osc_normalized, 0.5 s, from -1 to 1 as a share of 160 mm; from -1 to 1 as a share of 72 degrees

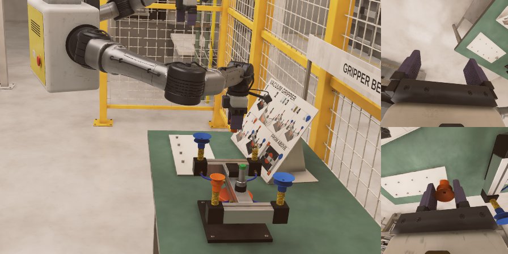R 470 -411 191, 0 1 -100, -34 -94 -1, 36. L 596 245 428, 0 0 -100, 0 -100 0, 94. Camera -401 -1733 740, 44 83 -34, 89 -45 6

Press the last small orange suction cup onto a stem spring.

[-0.081, -0.672, 0.209, 0.000, 0.000, 0.000, 1.00, 0.000, 0.000, 0.000, 0.000, 0.000, 0.000, -1.00]
